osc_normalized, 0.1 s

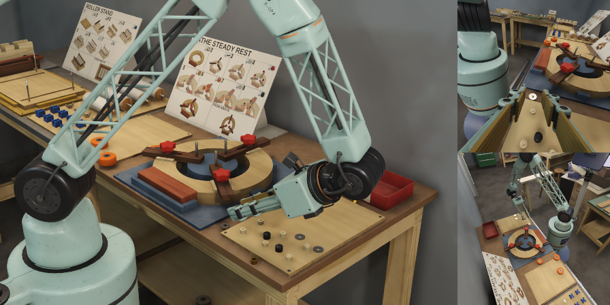R -221 -342 73, 83 14 -54, 17 -98 0, 39. Camera -1154 538 827, 67 -60 -43, -67 -74 -1

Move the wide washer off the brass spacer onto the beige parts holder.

[0.068, 0.009, -0.032, 0.000, 0.000, 0.000, 0.55]
